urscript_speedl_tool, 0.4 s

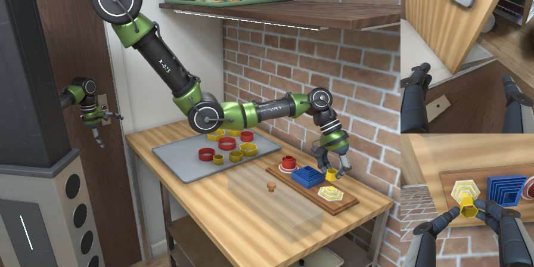R 397 574 888, 11 99 7, -51 -1 86, 25, tips 0 -21 145, 12 21 146, -12 21 146. L -416 582 1289, 38 80 46, -42 60 -68, 126, tips 0 75 145, 12 -74 147, -12 -74 147. Base. Camera 682, -2 43 90, 100 4 0

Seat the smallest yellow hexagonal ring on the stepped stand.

speedl(in_tool([0.000, -0.004, 0.002, 0.00, 0.00, 0.00]), a=5) # right
rq_move(235) # right
set_thumb([0.000, 0.000, 0.000]) # right
set_index([0.000, 0.000, 0.000]) # right
set_middle([0.000, 0.000, 0.000]) # right
speedl(in_tool([0.000, 0.000, 0.000, 0.00, 0.00, 0.00]), a=5) # left
rq_move(0) # left
set_thumb([0.000, 0.000, 0.000]) # left
set_index([0.000, 0.000, 0.000]) # left
set_middle([0.000, 0.000, 0.000]) # left
set_base([0.000, 0.000, 0.000])
